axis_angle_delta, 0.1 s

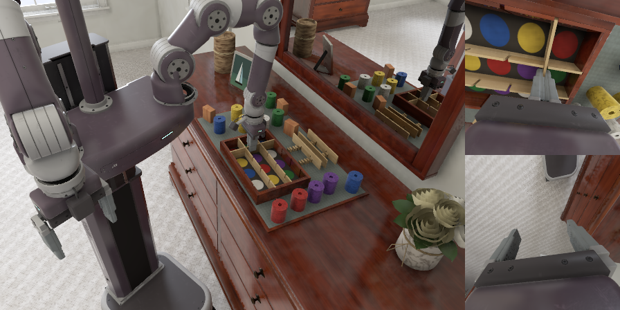R 319 -261 361, 0 0 -100, 0 100 0, 94. L 173 435 49, 0 0 -100, -91 42 0, 3. Base. Camera 761 -384 877, -48 58 -65, 76 65 2

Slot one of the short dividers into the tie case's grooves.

right position: 0.0 0.0 0.0; rotation: 0.91 -0.41 0.03 0.1
left position: 0.0 0.0 -0.1; gripper: 1.3
base: 0.0 0.0 0.0
